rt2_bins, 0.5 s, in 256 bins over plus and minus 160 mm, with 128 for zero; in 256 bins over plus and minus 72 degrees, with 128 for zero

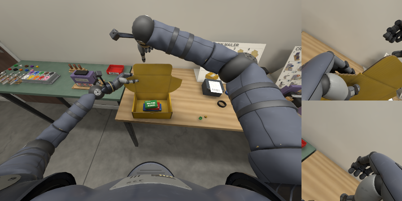R 638 35 1175, 28 0 -96, 96 0 28, 47, tips 15 16 124, 21 77 125, 4 78 125, -12 78 122, -27 81 109. L 586 85 1056, 6 -99 -14, -100 -7 1, 8, tips 15 -35 124, 21 -57 126, 4 -58 125, -12 -58 122, -28 -60 109. Base. Head 0 52. Camera 125 0 1445, 61 0 -79, 0 -100 0

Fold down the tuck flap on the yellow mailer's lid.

0 100 128 113 128 128 128 130 128 128 128 128 128 128 128 128 128 128 128 128 128 128 128 126 128 128 128 128 128 255 129 118 125 128 136 127 128 131 127 128 133 128 129 133 128 128 128 128 128 128
